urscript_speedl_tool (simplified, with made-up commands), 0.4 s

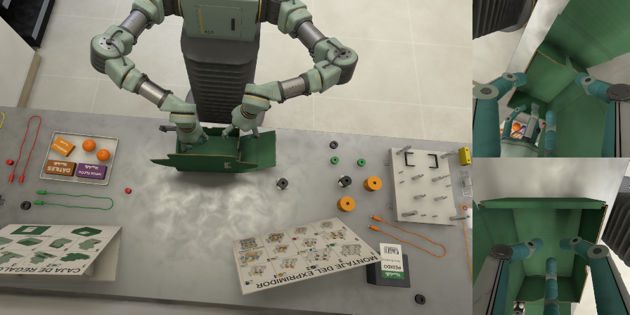R -140 1049 393, 2 100 -3, 52 1 85, 29, tips 0 -23 147, 19 11 147, -20 12 147. L 26 983 411, -22 97 -5, 86 17 -48, 78, tips 0 47 147, 41 -24 147, -40 -24 147. Base. Camera 1149, 2 95 30, 100 -2 0

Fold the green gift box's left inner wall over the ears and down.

right: speedl(in_tool([-0.005, 0.000, 0.173, 0.01, 0.02, -0.01]), a=5)
right: rq_move(201)
right: set_thumb([0.000, 0.000, 0.000])
right: set_index([0.000, 0.000, 0.000])
right: set_middle([0.000, 0.000, 0.000])
left: speedl(in_tool([0.121, 0.190, -0.037, 0.12, 0.02, -0.54]), a=5)
left: rq_move(114)
left: set_thumb([0.000, 0.000, 0.000])
left: set_index([0.000, 0.000, 0.000])
left: set_middle([0.000, 0.000, 0.000])
set_base([0.000, 0.000, 0.000])
